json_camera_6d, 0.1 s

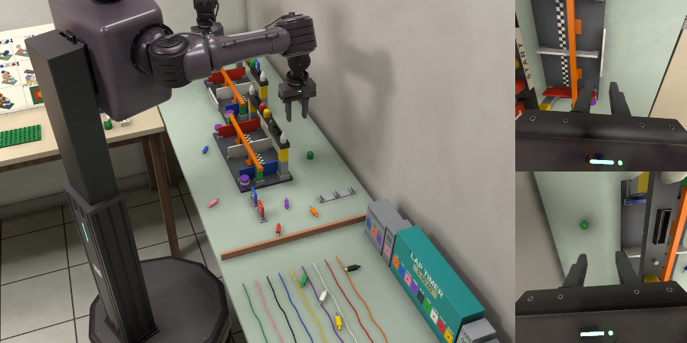R 126 -180 1794, 2 77 64, -94 23 -24, 43. L -178 -425 2059, 3 77 64, -95 22 -23, 25. Base. Camera 1963, -3 -77 -64
{"right": {"position": [0.126, -0.180, 1.794], "rotation": [0.334, 0.598, -0.729, -0.942, 0.231, -0.242], "gripper": 0.043}, "left": {"position": [-0.178, -0.425, 2.059], "rotation": [0.318, 0.602, -0.733, -0.948, 0.223, -0.228], "gripper": 0.025}, "base": [0.000, 0.000, 0.000]}

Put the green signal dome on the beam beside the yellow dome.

{"right": {"position": [0.151, -0.146, 1.815], "rotation": [0.333, 0.598, -0.729, -0.942, 0.234, -0.239], "gripper": 0.043}, "left": {"position": [-0.178, -0.425, 2.059], "rotation": [0.318, 0.603, -0.732, -0.948, 0.223, -0.228], "gripper": 0.025}, "base": [0.000, 0.000, 0.000]}
